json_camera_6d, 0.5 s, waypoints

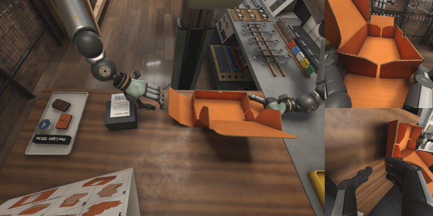R -24 -13 609, 69 47 55, 72 -43 -54, 30, tips 0 -24 145, 23 23 146, 0 23 147, -23 23 147. L 366 10 670, -97 12 20, 0 -86 52, 126, tips 0 85 138, 23 -86 139, 0 -84 140, -23 -83 141. Base. Camera 612, 2 -52 -86
{"right": {"position": [-0.024, -0.013, 0.609], "rotation": [0.014, -0.771, 0.636, 0.723, -0.432, -0.540], "gripper": 0.030, "thumb": [0.000, -0.024, 0.145], "index": [0.023, 0.023, 0.146], "middle": [0.000, 0.023, 0.147], "ring": [-0.023, 0.023, 0.147]}, "left": {"position": [0.366, 0.010, 0.670], "rotation": [-0.230, -0.504, -0.833, 0.001, -0.856, 0.517], "gripper": 0.126, "thumb": [0.000, 0.085, 0.138], "index": [0.023, -0.086, 0.139], "middle": [0.000, -0.084, 0.140], "ring": [-0.023, -0.083, 0.141]}, "base": [0.000, 0.000, 0.000]}

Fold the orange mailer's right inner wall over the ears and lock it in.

{"right": {"position": [0.005, 0.007, 0.644], "rotation": [0.026, -0.772, 0.635, 0.638, -0.476, -0.605], "gripper": 0.030, "thumb": [0.000, -0.024, 0.145], "index": [0.023, 0.023, 0.147], "middle": [0.000, 0.023, 0.147], "ring": [-0.023, 0.024, 0.147]}, "left": {"position": [0.366, 0.010, 0.670], "rotation": [-0.230, -0.498, -0.836, 0.003, -0.860, 0.511], "gripper": 0.126, "thumb": [0.000, 0.063, 0.148], "index": [0.023, -0.082, 0.142], "middle": [0.000, -0.071, 0.146], "ring": [-0.023, -0.061, 0.149]}, "base": [0.000, 0.000, 0.000]}
